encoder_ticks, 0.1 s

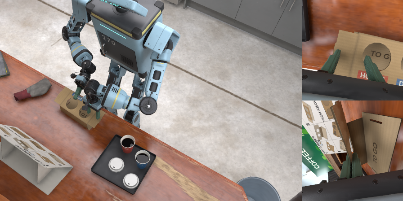R joints 15 33 -59 122 -46 -51 -15, 380 -80 83, 91 27 -32, -33 1 -94, 2. L joints 61 21 -67 105 44 -105 -112, 413 82 92, 12 8 -99, -2 -100 -8, 58. Torso joints 492. Base. Camera 1171 820 1676, -53 -27 -80, -56 83 9
2214,2419,1381,3432,1526,1468,1882,2,2743,2289,1287,3247,2552,853,771,58,492,0,0,2048

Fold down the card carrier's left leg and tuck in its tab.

2216,2421,1381,3432,1531,1470,1882,0,2741,2285,1276,3234,2535,870,764,61,492,0,0,2048
